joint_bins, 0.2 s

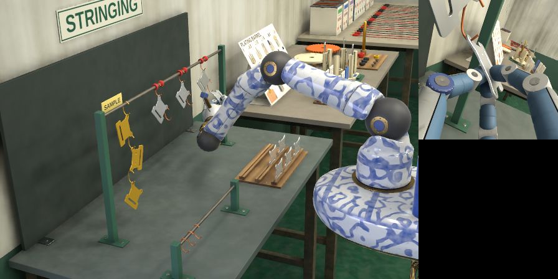R joints 14 69 13 78 -122 93 -116, 662 -293 207, 26 -95 16, -94 -29 -16, 0, tips 0 -7 146, 8 5 146, -6 3 146. Torso joints 511. Base. Camera -138 1449 855, 40 -83 -38, -90 -42 -4

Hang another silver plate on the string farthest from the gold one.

129 137 142 106 133 129 149 0 128 128 128 128 128 128 128 128 128 128 128 128 128
